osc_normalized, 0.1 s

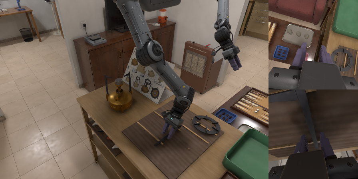R 346 -200 39, 0 -42 -91, 100 0 0, 34. L 414 303 311, 64 6 -77, 10 -99 0, 34. Base. Camera 769 -763 854, -63 50 -59, 63 77 -2

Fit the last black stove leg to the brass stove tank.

[-0.001, -0.008, -0.020, 0.000, 0.000, 0.000, 0.29, 0.000, 0.000, 0.000, 0.000, 0.000, 0.000, 0.27, 0.000, 0.000, 0.000]
